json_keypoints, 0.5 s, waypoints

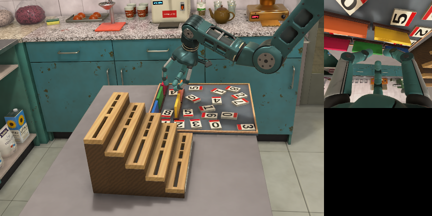R 602 -85 108, 41 21 -89, 3 97 24, 30, tips 0 -23 153, 20 12 153, -20 12 153. Base. Camera 179 1066 644, 34 -82 -46, -93 -35 -6
{"arm": {"points": [552.9, -109.6, 215.1, 600.8, -108.8, 102.3, 602.2, -60.3, 114.3], "thumb": [0.0, -23.4, 152.7], "index": [20.1, 11.6, 152.6], "middle": [-20.1, 11.6, 152.5]}, "base": [0.0, 0.0, 0.000]}

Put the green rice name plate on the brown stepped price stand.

{"arm": {"points": [654.5, -71.8, 219.3, 671.7, -88.7, 99.2, 641.0, -49.4, 99.6], "thumb": [0.0, -23.6, 152.8], "index": [20.6, 11.3, 152.8], "middle": [-20.7, 11.4, 152.8]}}
